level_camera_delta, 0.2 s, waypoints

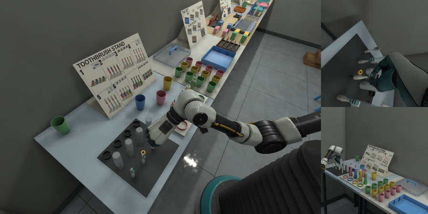R 12 543 287, -35 91 23, -56 0 -83, 0, tips 15 37 124, 16 57 125, 7 44 64, -10 41 57, -22 41 52. Base. Camera 643, 6 76 65, 100 -8 0

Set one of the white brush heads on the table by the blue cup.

R500489499500501499500t504530486i506471485m500501499r501500500l500501499 B500500500
